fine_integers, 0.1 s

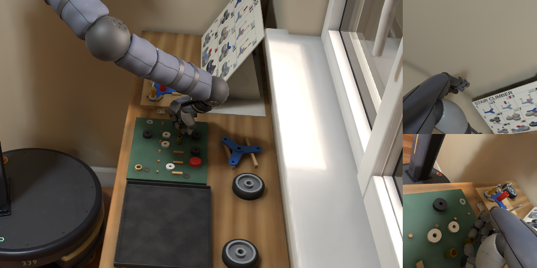R 449 -356 777, 0 0 -100, -34 94 0, 3, tips 17 32 106, 19 57 108, 7 44 74, -10 40 65, -21 39 59. L 610 -23 1314, 0 0 -100, -100 0 0, 96, tips 15 12 123, 21 -106 124, 4 -106 125, -13 -107 122, -28 -104 102. Camera 111 -1605 1815, 24 74 -63, 97 -24 8
44889,-35553,77663,5460,-30913,35,286,1703,3245,10605,1863,5666,10773,665,4396,7391,-1006,4003,6547,-2143,3877,5910,61019,-2292,131418,22221,-22204,-21,9600,1505,1197,12309,2109,-10566,12423,398,-10620,12530,-1253,-10689,12154,-2814,-10437,10222

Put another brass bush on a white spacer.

44904,-35569,77742,5459,-30912,34,0,1809,3508,10479,1863,5366,10674,664,4392,7132,-1007,4003,6264,-2059,3878,5625,61031,-2285,131413,22220,-22204,-19,9600,1505,1198,12309,2109,-10566,12424,398,-10619,12530,-1253,-10689,12155,-2814,-10437,10222
